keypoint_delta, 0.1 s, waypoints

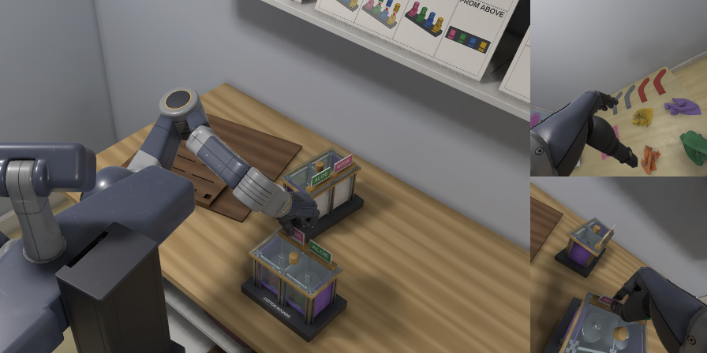R 78 1109 1079, 4 100 4, 78 -5 63, 0, tips 15 38 124, 17 51 126, 7 45 63, -10 43 56, -21 40 52. L -764 1035 1070, 0 100 0, 85 0 -53, 96, tips 15 12 123, 21 -106 124, 4 -106 125, -13 -107 122, -28 -104 102. Base. Camera 1292, 1 66 75, 100 -1 0

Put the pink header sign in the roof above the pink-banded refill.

R500500500497500497504499502t501509497i501491497m500500501r500500500l501500500 L501500500499499499499499499 B500500500
